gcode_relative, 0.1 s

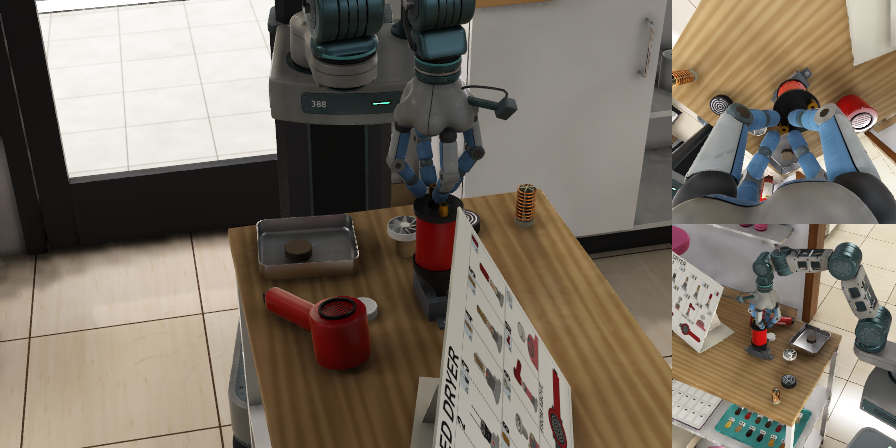R 612 156 184, 0 0 -100, 26 -97 0, 22, tips 0 -21 157, 21 0 158, 0 21 158, -21 0 157. Base. Camera 1844 56 901, -84 -2 -53, -1 100 -3

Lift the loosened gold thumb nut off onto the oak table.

G91 G1 X-0.7 Y-0.2 Z-1.0 A0.0 B0.0 C-12.4 S16.3
M100 (thumb) 0.0 3.9 0.0
M100 (index) -4.9 0.0 0.0
M100 (middle) 0.0 -4.9 0.0
M100 (ring) 4.7 0.0 0.6
